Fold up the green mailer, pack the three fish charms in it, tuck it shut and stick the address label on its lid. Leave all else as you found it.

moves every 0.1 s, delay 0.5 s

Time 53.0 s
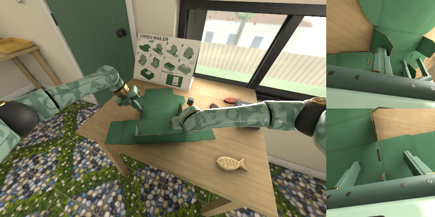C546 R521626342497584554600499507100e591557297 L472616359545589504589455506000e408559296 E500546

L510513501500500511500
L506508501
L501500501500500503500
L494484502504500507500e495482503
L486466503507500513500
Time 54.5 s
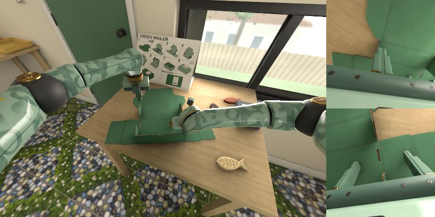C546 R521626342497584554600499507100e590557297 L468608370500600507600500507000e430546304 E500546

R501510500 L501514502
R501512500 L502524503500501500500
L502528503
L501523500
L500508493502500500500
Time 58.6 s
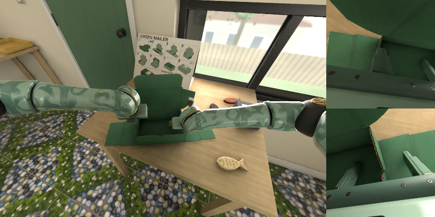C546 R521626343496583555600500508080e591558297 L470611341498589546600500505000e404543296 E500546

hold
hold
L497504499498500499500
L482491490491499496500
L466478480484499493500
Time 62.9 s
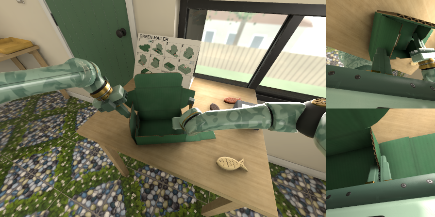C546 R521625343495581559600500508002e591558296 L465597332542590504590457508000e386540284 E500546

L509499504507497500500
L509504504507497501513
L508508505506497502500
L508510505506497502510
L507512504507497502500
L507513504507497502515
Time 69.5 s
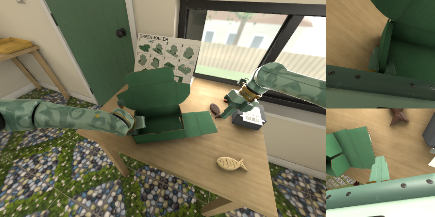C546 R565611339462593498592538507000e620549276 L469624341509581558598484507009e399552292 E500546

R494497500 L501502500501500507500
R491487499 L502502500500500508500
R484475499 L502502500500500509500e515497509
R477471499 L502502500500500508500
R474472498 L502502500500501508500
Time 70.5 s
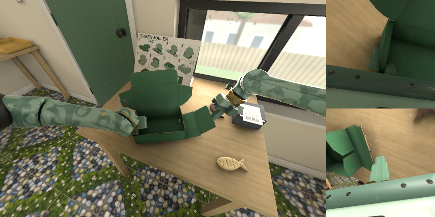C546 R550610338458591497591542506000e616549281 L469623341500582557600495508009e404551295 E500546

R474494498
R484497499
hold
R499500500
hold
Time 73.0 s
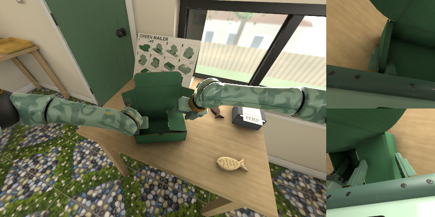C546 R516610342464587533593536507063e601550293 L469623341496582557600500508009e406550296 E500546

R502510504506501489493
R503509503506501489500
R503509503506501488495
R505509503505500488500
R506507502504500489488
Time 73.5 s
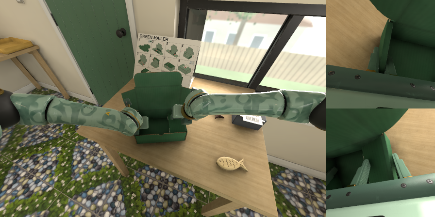C546 R516616343480587545598519507051e595551296 L469624341496582557600500508009e406551296 E500546

R506506501
R504505500500500499490
R505505500499501502500
R506504500499501503490
R507503500499501502490
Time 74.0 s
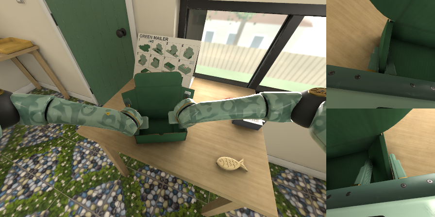C546 R518621345500583556600495507031e587552299 L469624341495582557600500508009e406551296 E500546

R507502500499501501490
R505501501499501500492
R504502501499501498493
R502502500499501498495
hold
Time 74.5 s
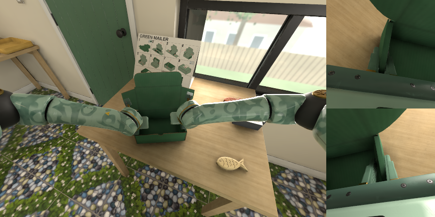C546 R520621345496582557600499508018e589553299 L469624341496582557600500507009e406551296 E500546

hold
R502506500500501498500
R502510500e495502502
R502514500501501497508
R503518500
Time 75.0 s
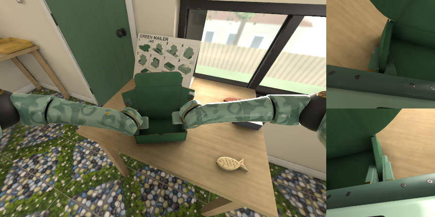C546 R521621345495582557600500508009e591553298 L469624341496582557600500507009e406551296 E500546

R502516501501501497508
R503513501
R502513501
R502514501
R502514501
hold
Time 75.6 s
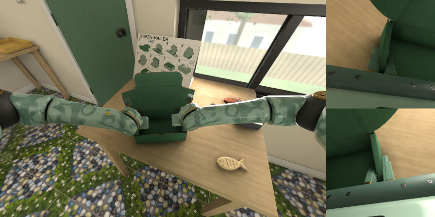C546 R521623345496581558600498508010e590554298 L469623341496582557600500507009e406550296 E500546

hold
R501506501502501499520 L500501500501500500521
R500495500 L501495498
R500472492 L501473492e495481500
R503449483e511469499 L499449483500501500500e490465497
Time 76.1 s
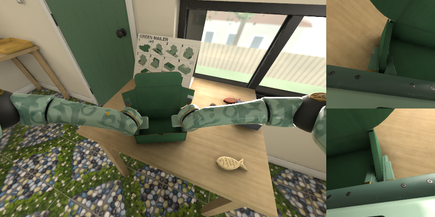C546 R521625346497582557600497508010e589555299 L469624342496582557600500507009e406551297 E500546

R516444478500496499500 L490442474496501500500e480459490
R530454480498490497500 L477452469491501499500
R546474487496484496500 L462469466485502499500
R557491492494479495540 L450483463480503500500
R558500488493475495540 L445489461478503500500
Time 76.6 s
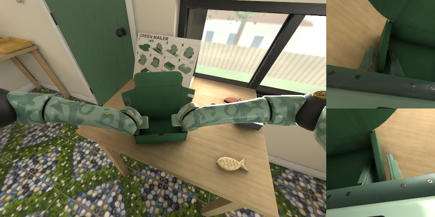C546 R521620343498582557600497508030e590552297 L470619339496582557600500507030e405547296 E500546

R551503481493472495540 L447491463479503499500
R535504470492470494512 L467495476486502499500
R521506461492469493500 L488498490
R513507457492468493500 L499500498498500500500
R510507454492468493500
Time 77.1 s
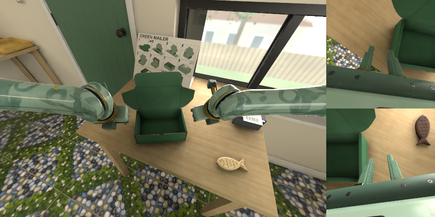C546 R540602336491585552595492530035e612540285 L454599324498591540600500504030e387532283 E500546

R508507452491468493500
R508509453491469493500
R508518458492471493500
R507526465493476495500
R505519478496486497500
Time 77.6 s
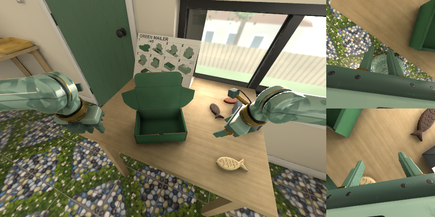C546 R557604322478592533569491572078e629540263 L440596313500598521600500501030e375531270 E500546

R502507492
R500501498499499499500
hold
hold
R500499500
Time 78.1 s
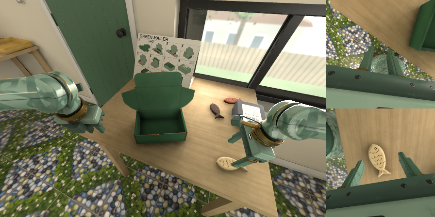C546 R562612297478597505516498599078e633542255 L440596313500598521600499501030e375531270 E500546

hold
L499499499
hold
hold
hold
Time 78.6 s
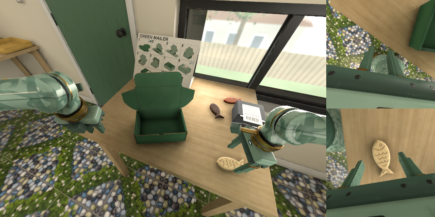C546 R562614295479598502511500599078e633543255 L440596313500598521600499501030e375531270 E500546

R500517500500497500500
R500533501500495500500e496508510
R501534501
R501524501
R500512499
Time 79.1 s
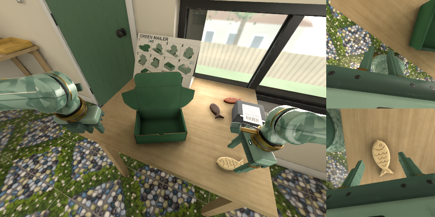C546 R562614295479598503511500599078e633543255 L440596313500598521600499501030e375531270 E500546

R500504499
hold
R500500499500500499460
R500500500500500499460
R500500500501500500460
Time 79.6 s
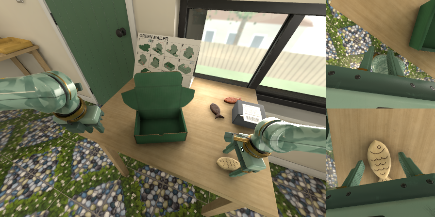C546 R562627295479598501507500600078e632546258 L440596313500598521600499501030e375531270 E500546

R500500500501500501460
R500500499500500500490
R500500499500500500490
R500500500500500500490
hold
hold
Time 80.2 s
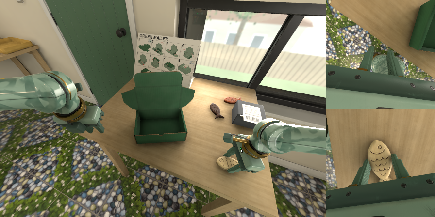C546 R562627295480598502507500600047e631547259 L440596313500598521600499501030e375531270 E500546

hold
hold
hold
hold
R499473500
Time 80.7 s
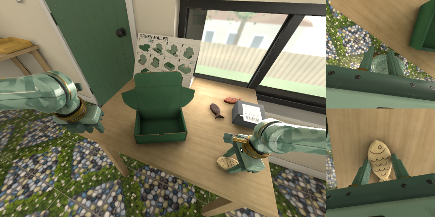C546 R562627295479598501507500600047e631547259 L440596313500598521600499501030e375531270 E500546

R497447501500501500500
R487440506500506500500
R475446513500513500500
R462458523500520500500e479475540
R452471528500525501500e467475551
R447483531500528501500e457477554
R444491532500530501500
R444496533501531501500
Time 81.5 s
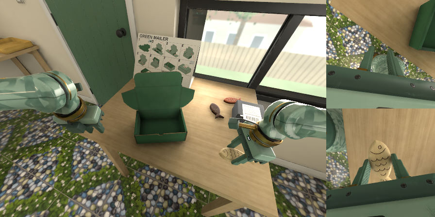C546 R559607297480598503513499599047e632541258 L440596313500598521600500501030e375531270 E500546

R444499533501530501500
R444499533501530501500
R444499532501530501500
R444501532501531501500
R445505532501530501500
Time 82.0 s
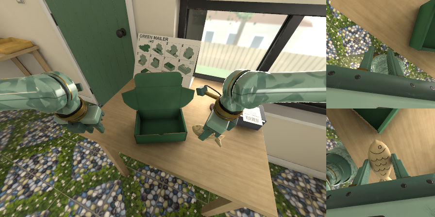C546 R533597313484598511558500581047e613529283 L440596313500598521600500501030e375531270 E500546

R446510532501529501500
R450512529501527501500
R469509517502517501500
R489503506502507501500
hold
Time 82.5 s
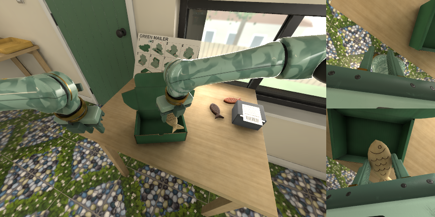C546 R503598330493598518593500538047e578523301 L440596313500598521600500501030e375531270 E500546

R501499500500500500500
hold
hold
R501518499
R502536499500499500500
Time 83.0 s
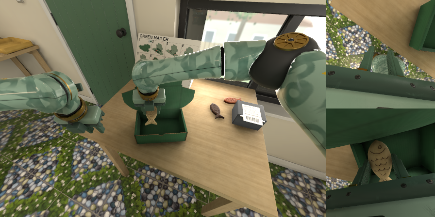C546 R486602339499598521600500507047e552527303 L440596313500598521600499501030e375531270 E500546

R501544500
R500543500500499500500
R500536499
R500527499
R500516499
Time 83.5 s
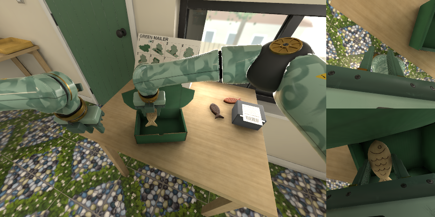C546 R486607339499598521600500507047e552529304 L440596313500598521600499501030e375531270 E500546

R500506499500500500512
hold
hold
hold
hold
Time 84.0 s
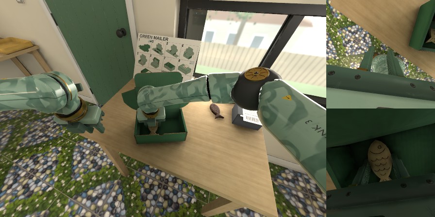C546 R486626339499598520600499508047e549542304 L440596313500598521600499501030e375531270 E500546

hold
hold
hold
R501499499
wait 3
R501473494e506477501
R503447488e513458500
R513439486e522454498
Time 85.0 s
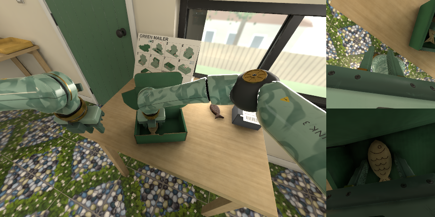C546 R486627339499598520600499508059e549543304 L440596313500598521600499501030e375531270 E500546

R526448487e531461496
R544469493e545474495
R558487499499500500519e556487493
R565498502e559496490
R567500502499501500500
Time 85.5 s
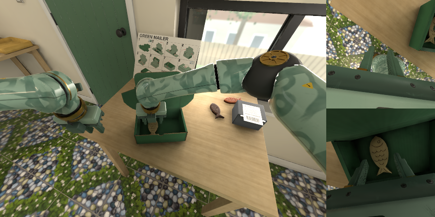C546 R488612336499598521600500508059e552534304 L440596313500598521600499501030e375531270 E500546

R566501501
R566501503
R565502509
R562503518
R554505531500501499500
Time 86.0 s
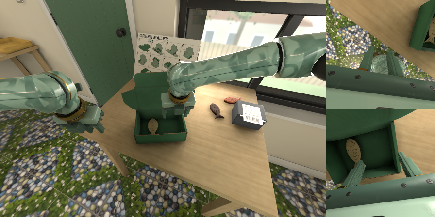C546 R514601335498598521600500508078e577522301 L440596313500598521600499501030e375531270 E500546

R546507543
R542508549
R539509549500501500500
R535518544
R528526535
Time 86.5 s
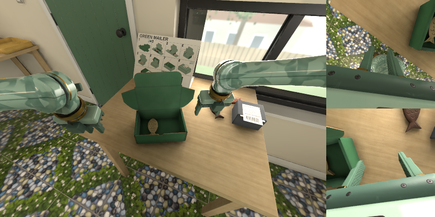C546 R548603341498598520600500507078e604526290 L440596313500598521600499501030e375531270 E500546

R516520521501501499500
hold
hold
hold
hold
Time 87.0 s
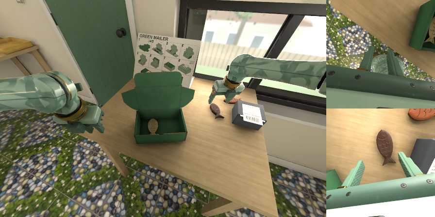C546 R569610366498598519600501506078e603536292 L440596313500598521600499501030e375531270 E500546

hold
R499500500
hold
R499500500
hold
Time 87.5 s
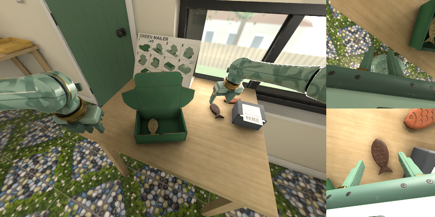C546 R571613369499598520600500505078e600540294 L440596313500598521600499501030e375531270 E500546

hold
hold
R499516499501497500500
R499532499501494500500e497515501
R500533499
R500524500
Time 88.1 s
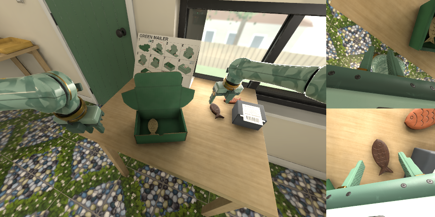C546 R571614369499598520600500505078e600540294 L440596313500598521600499501030e375531270 E500546

R500512500
R500503499500499500500
hold
R500500499500500500460
R499500500501500500460
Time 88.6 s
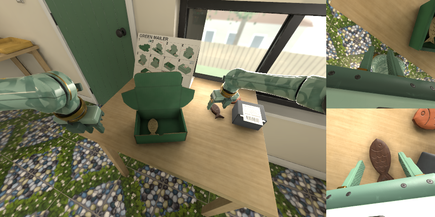C546 R571625369498598520599500511078e599545294 L440596313500598521600499501030e375531270 E500546

R499499500501500500460
R500499500500500500490
R500499500500500500490
R500499499500500500490
hold
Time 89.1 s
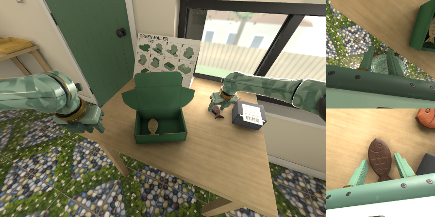C546 R571627369498598521599500511048e598547295 L440596313500598521600499501030e375531270 E500546

hold
hold
hold
hold
hold
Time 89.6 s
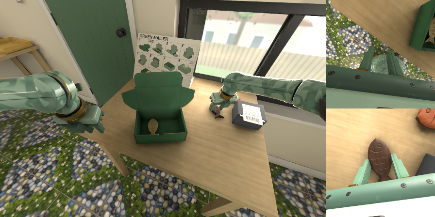C546 R571627369498598521599500511047e598547295 L440596313500598521600499501030e375531270 E500546

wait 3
R500471499
R498444496
R488440483e515462490
R476452468
R467466457499501500500
R463478450
R459484448499501501500
R455486452499501501500
R446492467
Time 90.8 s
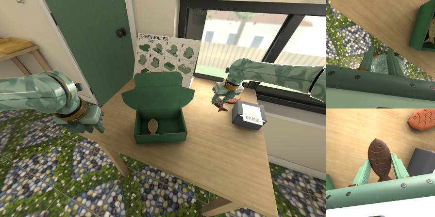C546 R569610366498598522599500511047e603537292 L440596313500598521600499501030e375531270 E500546

R438500483499501500500
R434505496e447493527
R433507503
R434508506
R438508506
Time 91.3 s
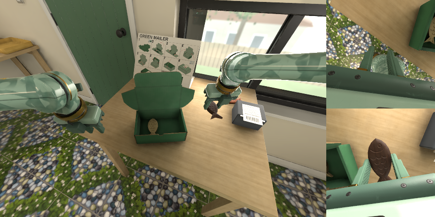C546 R549597342498598522600500510047e606525288 L440596313500598521600499501030e375531270 E500546

R460504504
R486501501
hold
hold
hold
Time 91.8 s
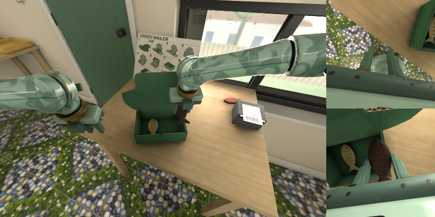C546 R515600339499598520600499508047e579522300 L440596313500598521600500501030e375531270 E500546

hold
R500518500500501500500
R500536500
R499545500
R499542500
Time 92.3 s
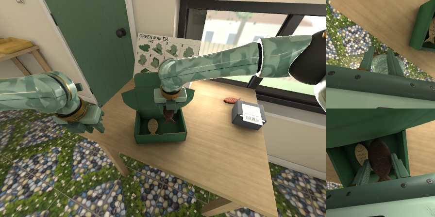C546 R504601340498598521600500509047e569524302 L440596313500598521600500501030e375531270 E500546

R500537499
R501528500
R500516500
R500505500500500500512
R500500499
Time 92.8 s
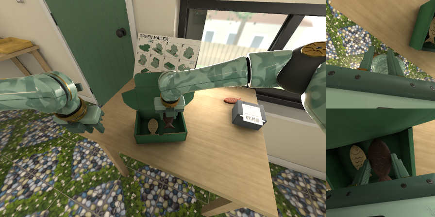C546 R504614340498598520600500508047e568532304 L440596313500598521600499501030e375531270 E500546

hold
hold
hold
hold
R500472493
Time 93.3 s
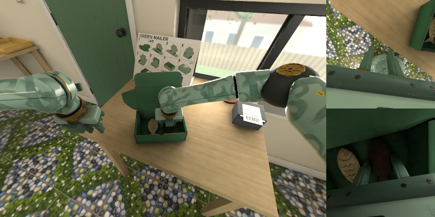C546 R504626340498598521600500508047e566541304 L440596313500598521600499501030e375531270 E500546

R503446487e512459496
R513439485501497500500e523454492
R526448487501493500500
R543467491500488501500
R558485495500483501500
R565495497501481501500
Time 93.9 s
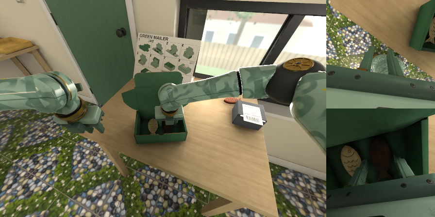C546 R504619338498598521600500508059e567538304 L440596313500598521600499501030e375531270 E500546

R566498497501481501500
R565498497501481501500
R566498497501481501500
R566498497502481500500
R565498496502481500500
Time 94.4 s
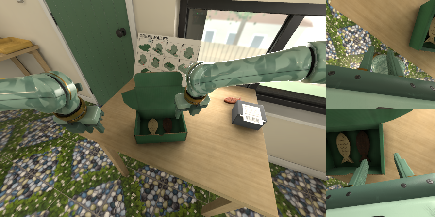C546 R525600334492597522596502528059e590524297 L440596313500598521600499501030e375531270 E500546

R565498496501481501500
R565498497501481501500e524508461
R565498497501481501500e517507468
R565497497502481500500e513505472
R565498496502481500500
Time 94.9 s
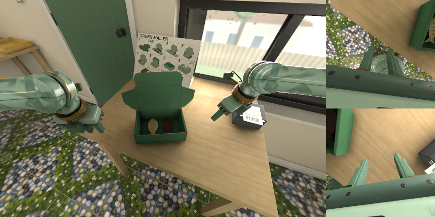C546 R560599333482596520580502560059e620532276 L440596313500598521600499501030e375531270 E500546

R564498496502481501500
R564498497501481501500
R565498497501481501500
R564498497502481500500
R560498497502482500500
